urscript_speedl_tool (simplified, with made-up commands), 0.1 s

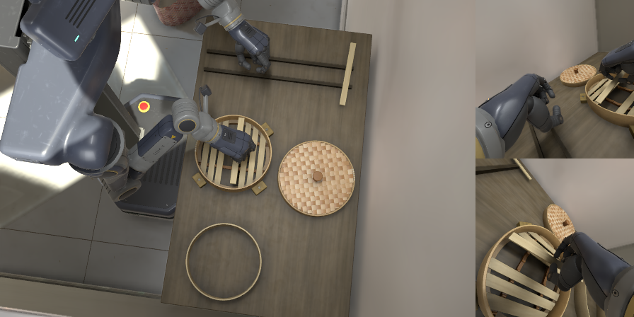R -14 1392 329, 5 98 -21, 99 -8 -13, 5, tips 17 32 107, 18 60 109, 7 44 68, -10 41 61, -21 40 55. L 34 1327 545, 13 86 -49, -82 38 44, 9, tips 18 -30 107, 18 -64 107, 6 -43 74, -10 -40 66, -21 -39 59. Base. Camera 1463, -1 98 22, 100 1 0

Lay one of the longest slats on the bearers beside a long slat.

right: speedl(in_tool([0.002, -0.006, 0.007, -0.02, 0.16, 0.04]), a=5)
right: rq_move(255)
right: set_thumb([0.000, 0.000, 0.000])
right: set_index([0.000, 0.000, 0.000])
right: set_middle([0.000, 0.000, 0.000])
right: set_ring([0.000, 0.000, 0.000])
right: set_little([0.000, 0.000, 0.000])
left: speedl(in_tool([0.000, 0.000, 0.000, 0.00, 0.00, 0.00]), a=5)
left: rq_move(231)
left: set_thumb([0.000, 0.000, 0.000])
left: set_index([0.000, 0.000, 0.000])
left: set_middle([0.000, 0.000, 0.000])
left: set_ring([0.000, 0.000, 0.000])
left: set_little([0.000, 0.000, 0.000])
set_base([0.000, 0.000, 0.00])
